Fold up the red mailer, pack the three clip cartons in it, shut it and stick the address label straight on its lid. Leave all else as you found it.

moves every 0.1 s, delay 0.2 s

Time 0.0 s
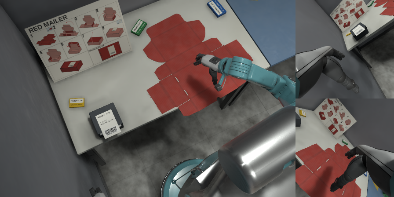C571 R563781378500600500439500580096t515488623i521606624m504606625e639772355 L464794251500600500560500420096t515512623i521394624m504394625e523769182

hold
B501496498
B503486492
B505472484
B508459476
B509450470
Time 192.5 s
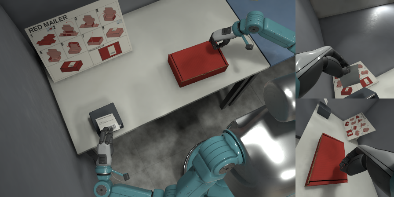C571 R583800420500600500401500517000t514542623i521552625m504551625e672774398 L465793320512536593517591463000t515460624i521450625m504448625e529794253

L511500509
L522499519
L532498528500501500500
L537498532e527510502
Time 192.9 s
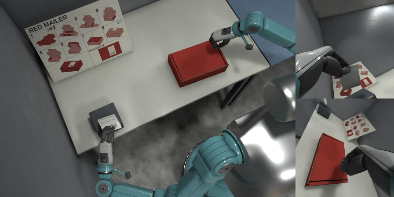C571 R583800420500600500401500517000t514542623i521552625m504551625e672774398 L468793322512535593517591463000t515460624i521450625m504448625e530795253

L540498534501501500500e528510503
L541498535501501500500t501492498m500503499
L541499535500501500500t501490497i499507497
L541498535500502500500t501489496i499508497m500504498e521503502
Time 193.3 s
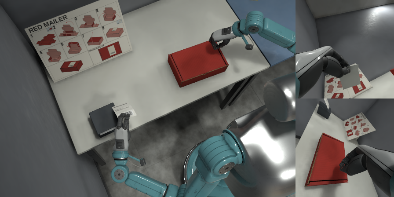C571 R583800420500600500401500517000t514542623i521552625m504551625e672774398 L484792336513535593517591463000t515460624i521450625m504448625e541799254

L541498535e512497492
L541498535e504494486
L542499535500501500500e503496491
L542499535e504501500
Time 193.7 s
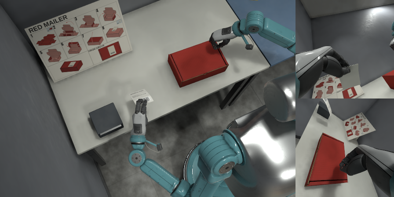C571 R583800420500600500401500517000t514542623i521552625m504551625e672774398 L502792351515535592516591463000t515460624i522450625m504448625e550801255

L542498535500502500500e501502503
L541498535e500503507
L541499535e501505512
L541499536500501500500e496506514
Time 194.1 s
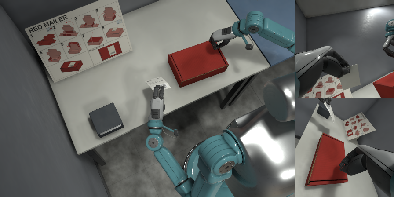C571 R583800420500600500401500517000t514542623i521552625m504551625e672774398 L520791366516535592516591463000t515460624i522450625m504448625e552800253

L541499536e494506517
L541499535500502500500
L539499533
L536499531
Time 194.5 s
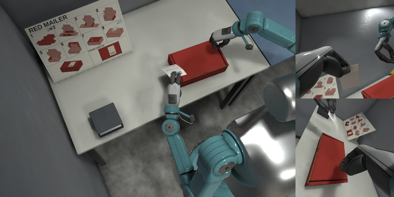C571 R583800420500600500401500517000t514542623i521552625m504551625e672774398 L537790381517535592515591463000t515460624i522450625m504448625e551803259

L531500527499501501500
L527500523
L521500518
Ri500498500 L517500514500501500500t501491497i499507497m500502499
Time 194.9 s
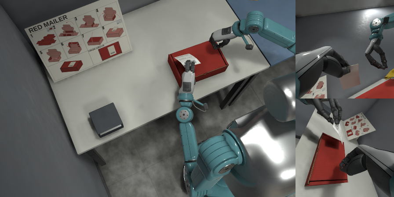C571 R583800420500600500401500517000t514542623i521552625m504551625e672774398 L552789393518535592514591462000t515460624i522450625m504448625e553806269

L509500508t501493498i499505498
L503500503
Ri500498499
hold
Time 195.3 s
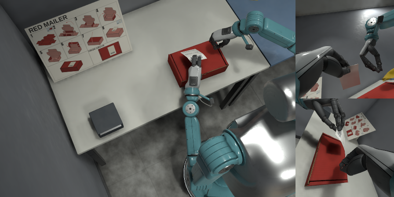C571 R583800420500600500401500517000t514542623i522552626m504551625e672774398 L558789398519535592514591462000t515460624i521450625m504448625e554807274

B501499500
B503491501
B508479502
B511470503
